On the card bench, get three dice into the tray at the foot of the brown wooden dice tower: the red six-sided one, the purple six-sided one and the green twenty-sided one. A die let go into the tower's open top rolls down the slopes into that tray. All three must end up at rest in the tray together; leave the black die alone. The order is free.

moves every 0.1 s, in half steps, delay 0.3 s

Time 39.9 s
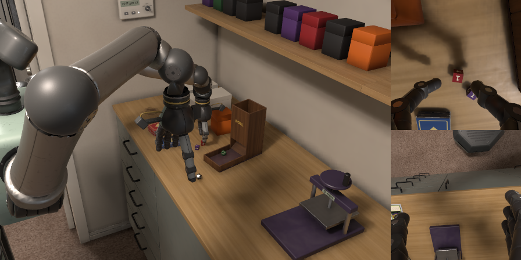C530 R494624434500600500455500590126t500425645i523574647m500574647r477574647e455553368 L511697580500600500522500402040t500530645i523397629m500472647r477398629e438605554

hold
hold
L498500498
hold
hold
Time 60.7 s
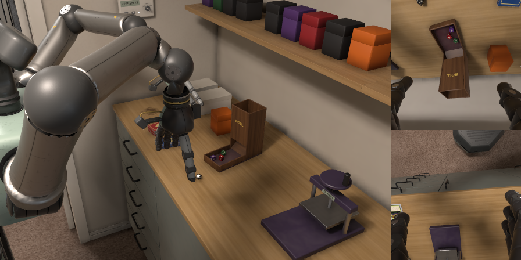C530 R493624434500600500455500590126t500425645i523574647m500574647r477574647e455553369 L499637548551585515475498597125t500571645i523398629m500429647r477400631e397573574

hold
hold
hold
hold
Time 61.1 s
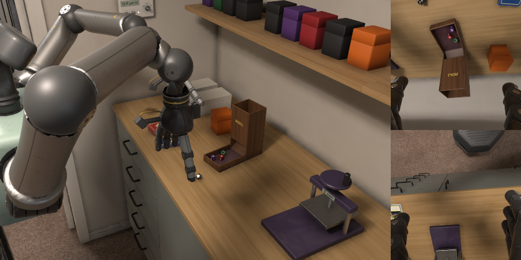C530 R493624434500600500455500590126t500425645i523574647m500574647r477574647e455553369 L499637548551585515475498597126t500576645i523398629m500426647r477400631e398573574

hold
hold
hold
hold
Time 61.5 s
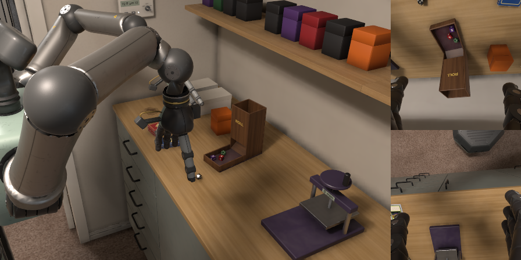C530 R493624434500600500455500590126t500425645i523574647m500574647r477574647e455553369 L499637548551585515475498597126t500576645i523398629m500426647r477400631e398573574

hold
hold
hold
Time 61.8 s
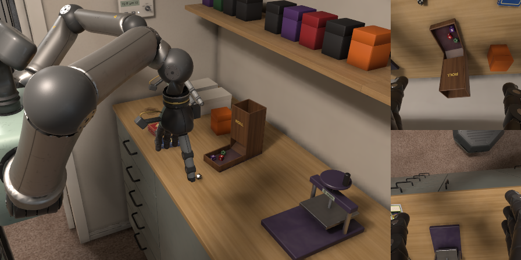C530 R493624434500600500455500590126t500425645i523574647m500574647r477574647e455553369 L499637548551585515475498597126t500576645i523398629m500426647r477400631e398573574

hold
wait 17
Lr500497497
done
